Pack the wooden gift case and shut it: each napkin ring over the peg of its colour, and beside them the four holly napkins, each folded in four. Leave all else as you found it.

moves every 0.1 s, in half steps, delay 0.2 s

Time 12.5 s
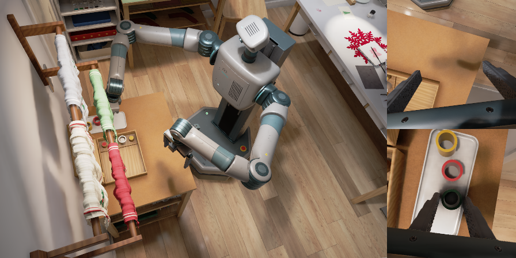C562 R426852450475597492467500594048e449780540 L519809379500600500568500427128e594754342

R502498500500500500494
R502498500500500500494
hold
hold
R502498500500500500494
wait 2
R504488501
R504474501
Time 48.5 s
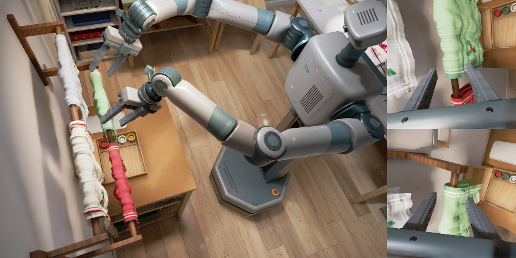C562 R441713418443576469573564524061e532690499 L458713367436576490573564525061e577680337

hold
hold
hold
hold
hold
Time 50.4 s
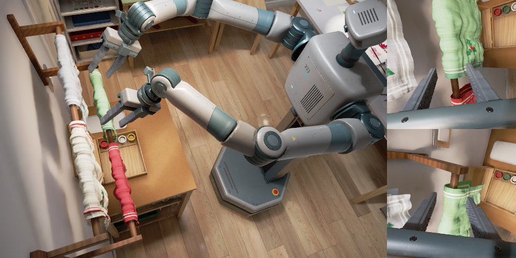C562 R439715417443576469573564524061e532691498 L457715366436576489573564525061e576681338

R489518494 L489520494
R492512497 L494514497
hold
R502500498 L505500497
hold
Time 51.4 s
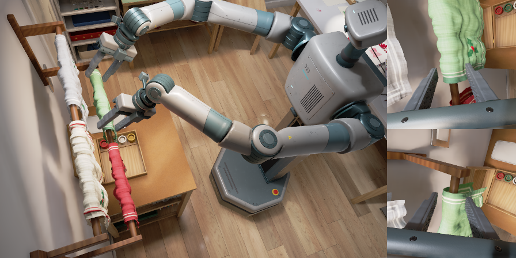C562 R436719416443576469573564524055e532693496 L454719365436576489573564525055e575683340

R504496499
R504496499500500500497 L506496499500500500497
hold
R504498499500500500497 L504498499500500502497
hold
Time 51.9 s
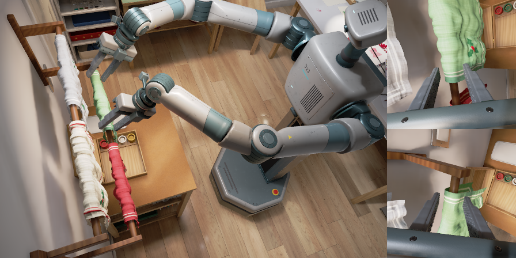C562 R436719416443576469573564524049e532693496 L454719365437577489573564525049e575683340

R504498499500500500497 L505498497502500500497
hold
R504496499500500500497 L506498499500500500497
hold
R504496499500500500497 L506498501500500500497
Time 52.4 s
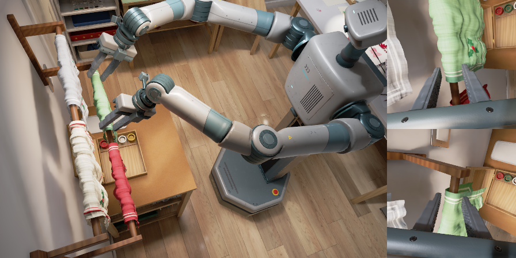C562 R436719416443576469573564524040e532693496 L454719365436576489573564525040e575683340

hold
R505498497500500502497 L505498497500500500497
hold
R504498499500500500497 L505498497500500502497
hold
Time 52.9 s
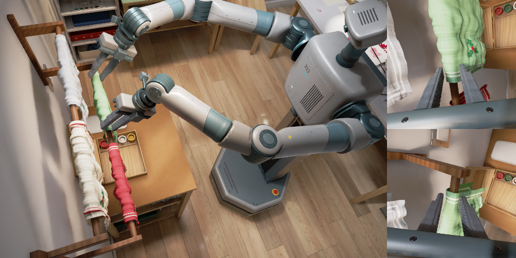C562 R436719416443576469573564524034e532693496 L454719365436576489573564525034e575683340

R504496499500500500497 L506498499500500500497
R504496499
R504496499500500500497 L506496499500500500497
L504496499
R504496499500500500497 L504498499500500500497
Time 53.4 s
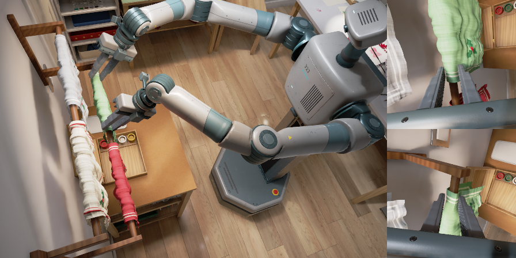C562 R436719416443576469573564524025e532693496 L454719365436576489573564525025e575683340

hold
R504496499500500502497 L504498499500500500497
hold
R502496498500500502497 L504498499500500500497
hold
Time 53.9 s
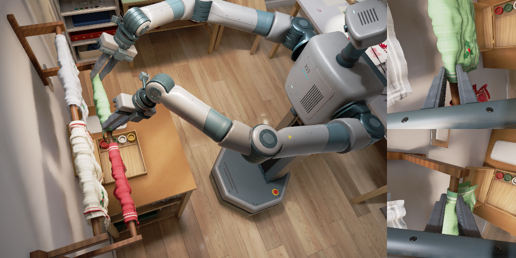C562 R437719416443576469573564524021e532693496 L454719365436576489573564525020e575683340

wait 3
L506496499
R502494498
R504492499 L508494499
R506490499
L510492500
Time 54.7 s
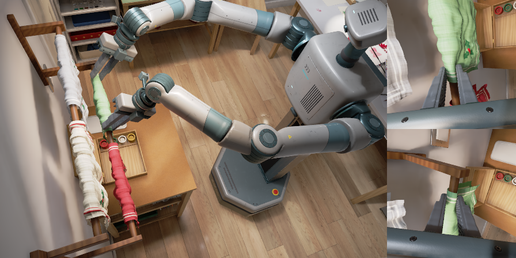C562 R437719416443576469573564525021e532693496 L454719365437577489573564525020e575683340

R508488499 L512490500
R508486499500500502497 L512488500
R510486500 L512488500
R510486500500500502497 L512488500502500502497
R508488501500500500497 L510492500502500502497
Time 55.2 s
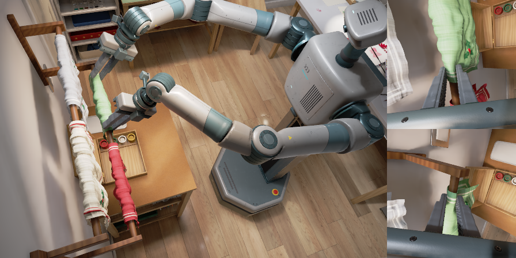C562 R438717416443576469573564525018e532692496 L455717366437577489573564525017e576682339

R506494501500500500497 L508496499500500500497
R506494499 L506496501500500500497
R508494501500500500497 L508494501500500500497
R508492501 L510492502500500500497
R508492501500500500497 L510492500500500500497
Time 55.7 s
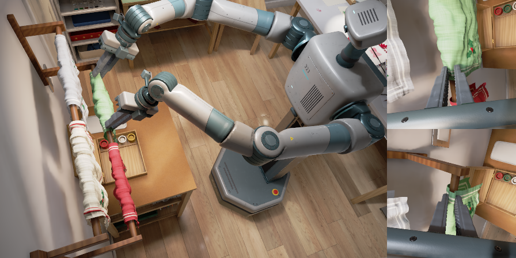C562 R438716417443576469573564525012e532692497 L456717366436576489572564525010e576682338

R508490499 L510492500
R510490500 L508492499500500500497
L508492499
R510492500 L510492500
R508492499 L510492500
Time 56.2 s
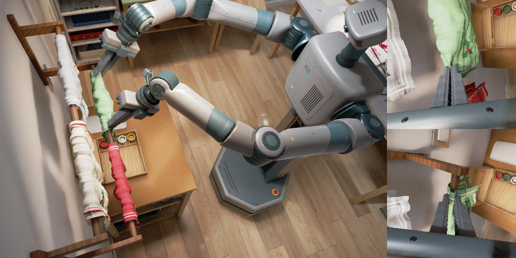C562 R439715417443576469573564525011e532691498 L457716366436576489573564525002e576681338

R508490499 L510492500
R508492499 L508492499500500500507
R508492499 L508492499
hold
hold
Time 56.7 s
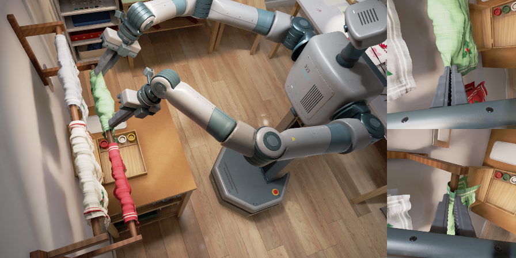C562 R440714417443576469573564525011e532691498 L458714366436576489573564525002e577681337

hold
R504496499
hold
hold
hold
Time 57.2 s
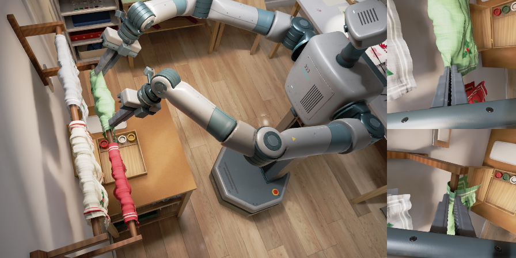C562 R440714417443576469573564525011e532691498 L458714367436576489573564525002e577680337

R504492499500500500496 L506492499500500500492
R504488499 L506488499
R506476499500500500497 L506476499
R506468499 L506466499
R506456499 L506456499
R508450499 L508450501
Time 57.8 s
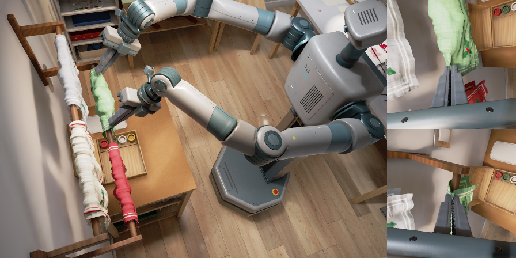C562 R440711418443576469573564525004e532689498 L458711366437577489573564525002e577679338

R508446499 L506446499
R506444499 L506444499
R506446501 L506446499
R508446499 L508444499
R510444500 L512444500500500502500
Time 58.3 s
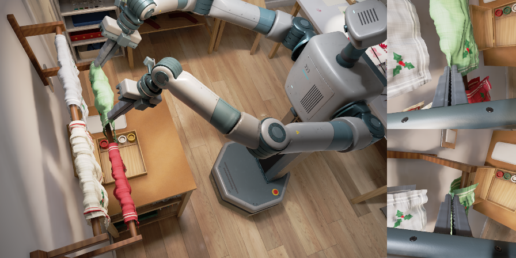C562 R441700418443576469573564525004e533683496 L458700367437577489573564525002e577673342

R516442501 L516442503
R521438506 L524438504
R529436507 L529436507
R537436510 L537436508
R543440509 L543442507
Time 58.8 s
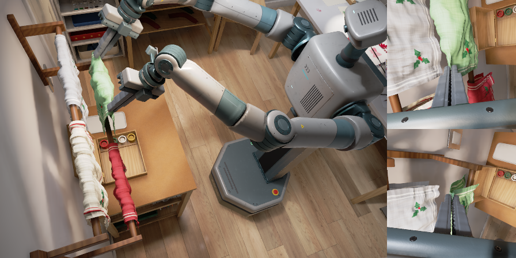C562 R443689419443576469573564525004e534677495 L461689368436576489572564525002e579666344

R553452509 L554454507
R564466505 L566468507
R577482503 L577484503
R585494502 L587494502
R589504501 L591504501
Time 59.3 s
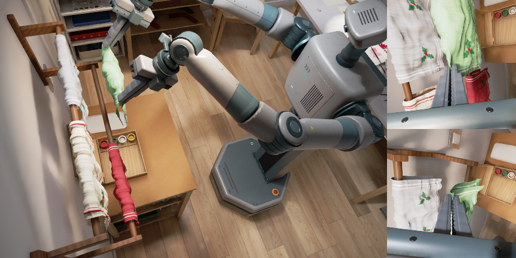C562 R456680421443576469572564524004e536673500 L473680370436576489572565525002e583661336

R589512499 L591510499
R586524492 L586524492503500496500
R582538485501500496500 L582538483
R577554476 L577556474503500494500
R572564469503500494500 L572566469
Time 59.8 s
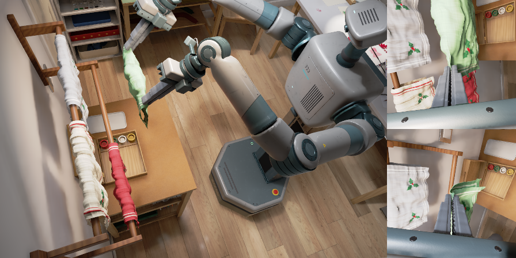C562 R473685419443576469573564524004e537675508 L491684368436576489572564525002e590661320

R564564468 L566566468501500494500
R558556471 L559560473501500494500
R546544479501500496500 L546544479
R533528487 L533530487
R519514493 L519514493
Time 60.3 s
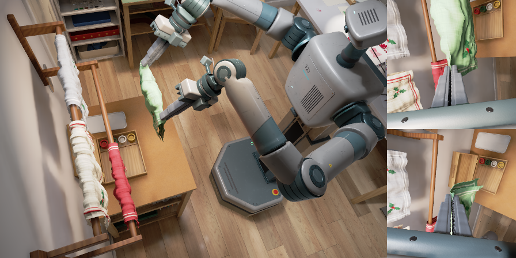C562 R484696414445578470574562525004e536680509 L502696363438578490574562525002e595668307

hold
hold
hold
hold
hold
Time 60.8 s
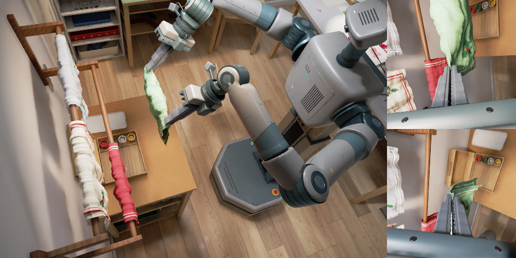C562 R486698413445578470575562525004e536681509 L504698362439578490575562526002e596669305

hold
hold
hold
hold
hold
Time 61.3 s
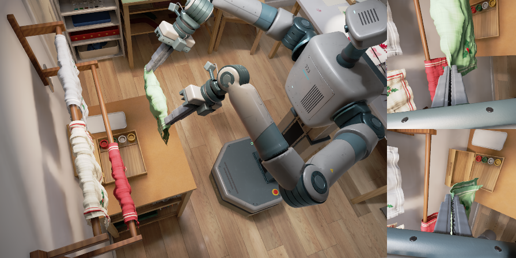C562 R486698413445578470575562525004e536681509 L504698362439578490575562526002e596669305

hold
R504502499 L504504499e494516501
R504512499e498514498 L504514499e494526501
R504528499e498528498 L504528501e494538501
R502542500e498542498 L502542500e496548501
R502554500e498554500 L502554500e496558499
R502558500e498556500 L502556498e498558500
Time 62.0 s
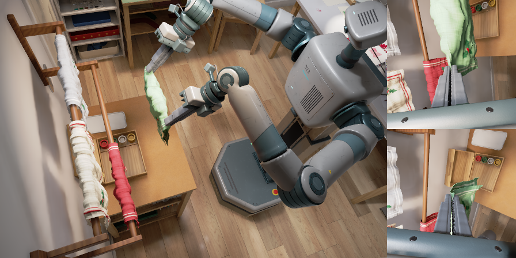C562 R486702413445578470575562525004e536685509 L504702362439578490575562526002e595674305

R504554499e498556498 L502554498e498558500
R504550499e499554496 L504550499e498556500
R504546499e499552496 L504546499e498554502
R504548499e499554496 L504548499e498554502
R504550499e499556496 L504550499e498556502
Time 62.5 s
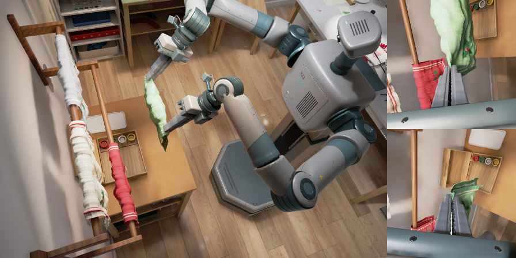C562 R486713413445578470575562525004e536696510 L504713362439578490574562526002e595685305

R504550499e499556496 L504552501e498556502
R502550498e499556496 L504552501e498556502
R502550498e499556496 L502550500e498556502
R504550499e499556496 L504548499e498556502
R504550501e499556496 L502550498e498558502
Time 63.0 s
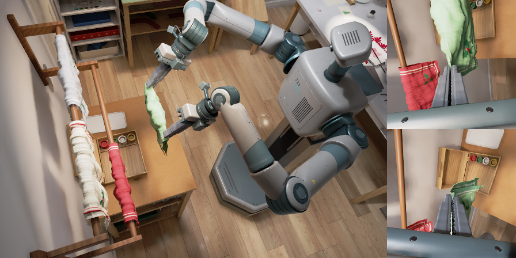C562 R486724413445578470575562525004e536707509 L504724362439578490574562526002e595696305

R504552501e499558496 L504552499e498558502
R502552500e499558496 L502552498e498560502
R502550498e499556496 L504550501e498558502
R502542498e499550494 L502542500e497552504
R504530499e499540494 L504530501e497540504
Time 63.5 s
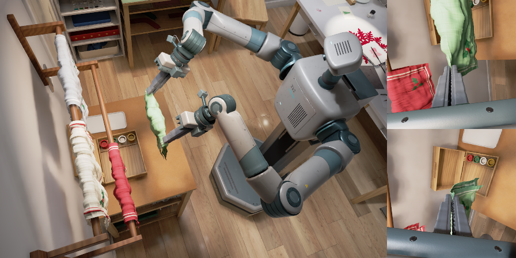C562 R486736413445578470575562525004e536718509 L504735362439578490574562526002e595708305

hold
L504504499
hold
hold
hold
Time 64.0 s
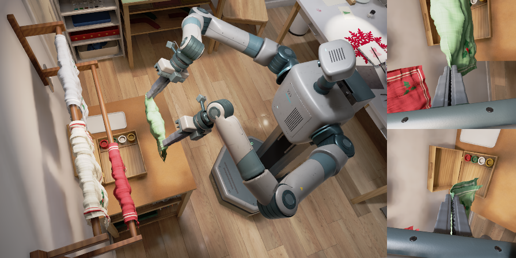C562 R486740413445578470575562525004e536723509 L504740362439578490574562526002e595712305

hold
hold
R503508496 L505508497
R505520493 L505522493
R507544485500500498500 L505546485502500498500
R506566475 L506568477503500496500
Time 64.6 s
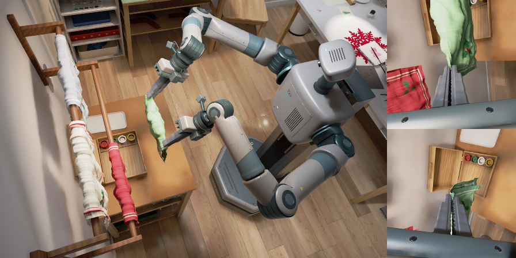C562 R486741413445578470575562525004e536724509 L504741362439578490574562526002e595713304

R508590467503498496500 L507590469
R508604463503498496500 L508604465503500494500
R510612461503498494500 L509612461
R510614461501500494500 L509616461503500494500
R510616461 L509616461
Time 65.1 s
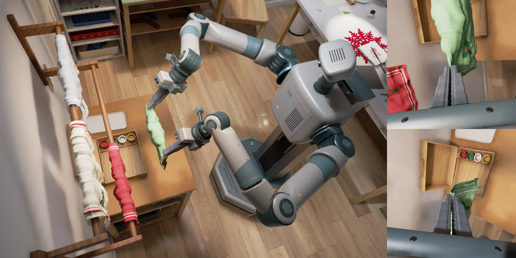C562 R487758407447580471576560526004e534733506 L505758357441580491576559526002e597724298

R511614459501500496500 L508616463501502494500
R509616461501500496500 L508616463501502494500
R509614461501500496500 L508614463501500494500
R509616461501500494500 L509616461503500494500
R509614461 L510614463
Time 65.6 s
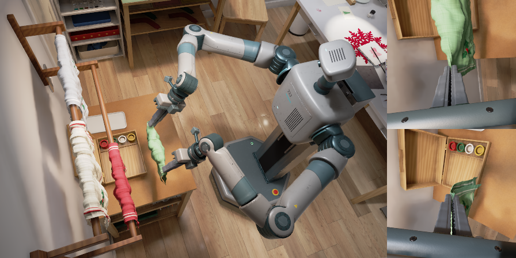C562 R488782399450582472578556527004e532746500 L506782349444582492578556527002e601739291

R510610465503500496500 L510612465503500496500
R509606469503500496500 L509606471
R510596479e502548476 L508598479500500498500e513550494
R510588487 L508588487500500498500
R509578497 L509576495
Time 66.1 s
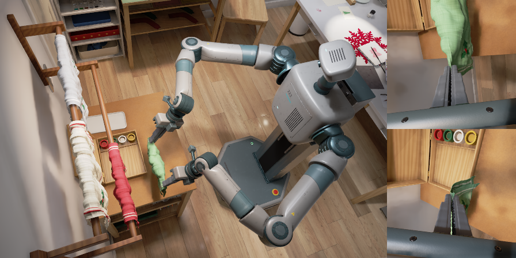C562 R490806391453584473580553528004e532758493 L507806341446584493580553528002e606752287

R512572502 L512570502
R515562505 L515562505
R521554508 L521556508
R527546511 L529546511
R535540512 L535540512
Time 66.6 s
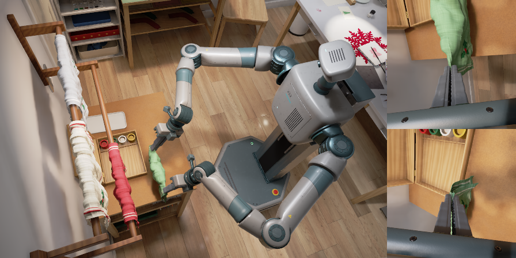C562 R492823391453584473580553527004e534766493 L509824340447584493580553528002e608760287

R536536514 L536536514
R538534514 L538534512
R538534514 L538534512
R538534512 L538534512
R540534513 L540534515
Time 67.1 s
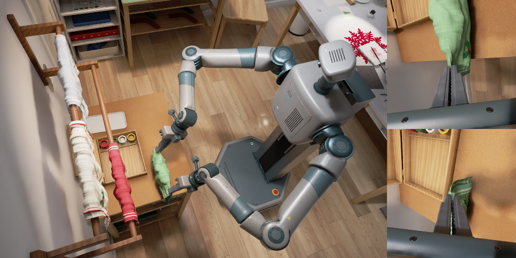C562 R499832393453584473580553527004e535771496 L516832343447584493580553528002e611766286

R538532512 L540532515
R540532515 L540532515
R540530515 L540532515
R540530515 L540530515e511518498
R542530515 L542530515
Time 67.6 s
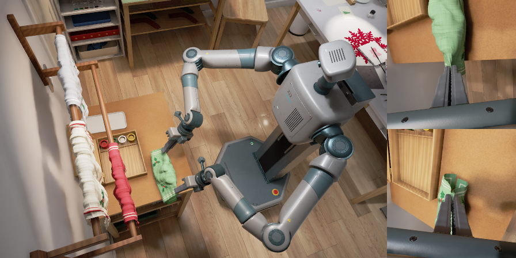C562 R507839396453584473580553527004e537777499 L524839346447584493580553527002e614771285

R542530515 L542528513
R542530513 L542528515
R542530513 L542528515
R542528513 L542530515
R542528515 L542530515
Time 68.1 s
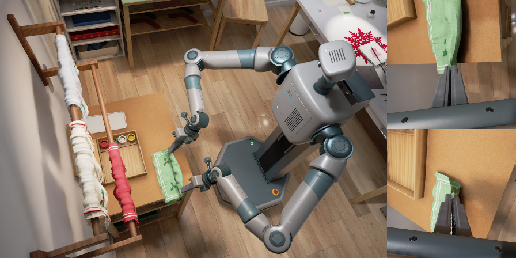C562 R515845399453584473580553528004e540782501 L532845348447584493580553528002e617775284

R542528515e509516510 L542528515
R542524515 L542524515
R544522515 L542520515
R542518515 L544518513
R544516515 L544516515
